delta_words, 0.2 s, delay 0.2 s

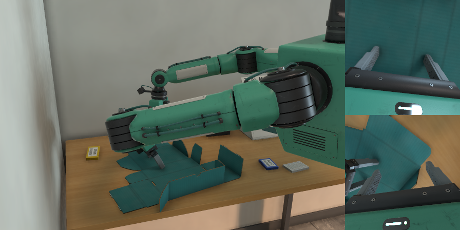R -66 543 1354, -5 99 -9, 31 10 95, 100. L -71 632 1206, 40 89 22, 48 0 -88, 99. Base. Camera 649, 0 34 94, 100 0 0

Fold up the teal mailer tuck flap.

R left 10 down 15 away 20 tipaway 1 ccw 18 tipright 1 L right 1 down 16 near 2 tipaway 0 open 1 B500500500
